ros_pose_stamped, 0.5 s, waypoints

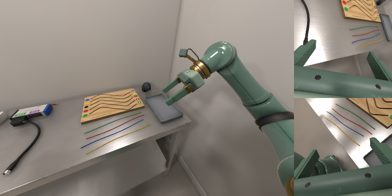R 469 -232 196, 22 71 -66, 87 -45 -19, 110. L 454 307 157, 57 -55 -60, -41 -83 37, 110. Camera 205 -34 402, 76 -32 -57, -39 -92 0
right_pose: {position: {x: 0.4694, y: -0.2317, z: 0.1962}, orientation: {x: -0.798, y: -0.442, z: -0.295, w: 0.285}}
right_gripper: {position: 0.1100}
left_pose: {position: {x: 0.4541, y: 0.3066, z: 0.1575}, orientation: {x: 0.887, y: -0.125, z: 0.360, w: 0.261}}
left_gripper: {position: 0.1100}

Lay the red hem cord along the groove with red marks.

left_pose: {position: {x: 0.4628, y: 0.2752, z: 0.1507}, orientation: {x: 0.887, y: -0.125, z: 0.360, w: 0.261}}
left_gripper: {position: 0.0990}
